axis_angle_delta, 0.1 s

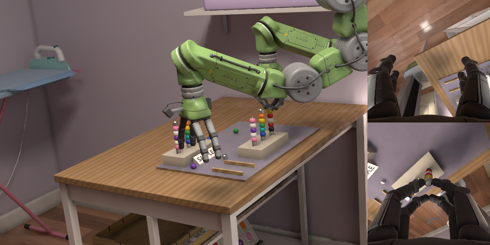R 408 -49 149, 0 0 -100, -67 -75 0, 11, tips 18 -14 146, 18 14 146, -18 7 144, -18 -7 144. L 409 435 157, 0 0 -100, 84 -54 0, 126, tips 18 74 147, 18 -74 147, -18 -74 147, -18 74 147. Base. Camera -432 1773 676, 53 -80 -27, -85 -52 -11

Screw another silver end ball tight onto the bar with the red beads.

right position: 0.7 0.5 0.0; rotation: 0.00 -0.02 -1.00 29.0; gripper: 0.0; thumb: 0.0 0.6 -0.2; index: 0.0 -0.7 -0.3; middle: 0.0 -0.2 -0.1; ring: 0.0 0.1 -0.1
left position: 0.0 0.0 0.0; rotation: -0.26 -0.97 0.00 0.1
base: 0.0 0.0 0.0
